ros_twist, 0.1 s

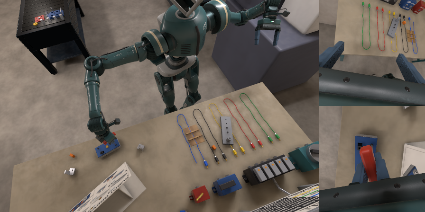R 260 -661 126, 1 0 -100, 96 28 1, 16. L 343 339 321, 58 -45 -68, -42 -88 23, 110. Base. Camera 700 -551 1025, -45 22 -87, 55 83 -7

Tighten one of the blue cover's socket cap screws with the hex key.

right_twist: {linear: {x: 0.000, y: 0.000, z: 0.000}, angular: {x: 0.00, y: 0.00, z: -1.31}}
right_gripper: {position: 0.000}
left_twist: {linear: {x: 0.000, y: 0.000, z: 0.000}, angular: {x: 0.00, y: 0.00, z: 0.00}}
left_gripper: {position: 0.110}
cmd_vel: {linear: {x: 0.000, y: 0.000}, angular: {z: 0.00}}
